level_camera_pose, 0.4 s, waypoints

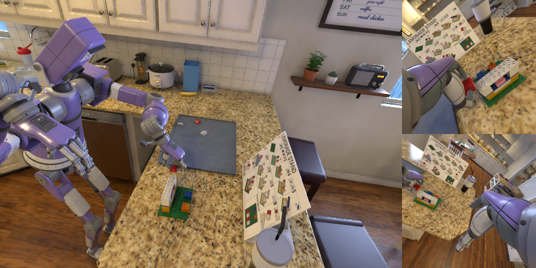R -314 394 394, 0 100 0, 97 0 -24, 96, tips 15 -12 123, 21 106 124, 4 106 125, -13 107 122. L -68 665 642, 0 100 -5, -96 1 29, 16, tips 17 -25 107, 18 -67 108, 6 -45 63, -11 -43 56. Base. Camera 782, 5 58 81, 100 -8 0
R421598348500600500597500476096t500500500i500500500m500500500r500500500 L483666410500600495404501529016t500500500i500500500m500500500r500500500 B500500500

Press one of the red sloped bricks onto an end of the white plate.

R421599348 L481667404500600495401501513001t501490496i502511496
